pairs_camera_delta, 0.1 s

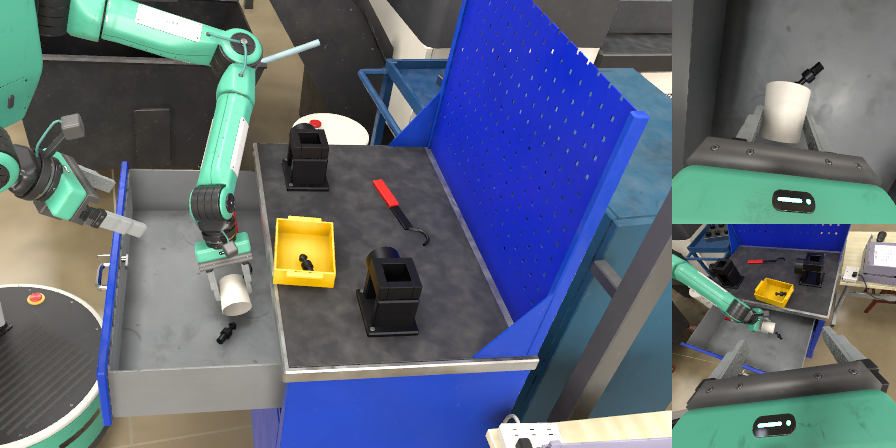R -319 -27 1028, 57 27 78, 57 56 -60, 110. L -220 142 1491, 14 88 45, -97 22 -14, 58. Camera 1809, 13 -77 -62

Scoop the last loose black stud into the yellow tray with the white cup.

R: position x=+0 y=+0 z=+0 rotation rx=+0.0 ry=+0.0 rz=-0.1 | L: position x=+2 y=+12 z=+10 rotation rx=-1.0 ry=+0.8 rz=+0.0 grip=-10
